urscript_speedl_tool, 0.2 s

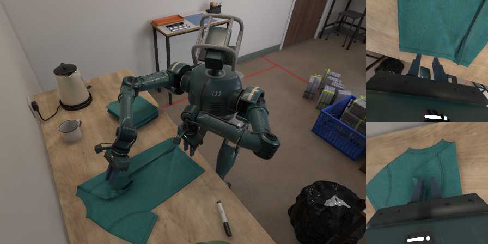R -294 828 569, -37 83 -42, -66 8 75, 18. L 27 813 708, -1 100 0, -62 -1 78, 30. Base. Camera 1767, 0 67 74, 100 0 0

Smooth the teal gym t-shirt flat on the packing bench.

speedl(in_tool([-0.010, 0.032, 0.050, 0.12, 0.03, -0.01]), a=5) # right
rq_move(221) # right
speedl(in_tool([-0.003, -0.122, 0.024, 0.00, 0.00, 0.00]), a=5) # left
rq_move(197) # left
set_base([0.000, 0.000, 0.00])
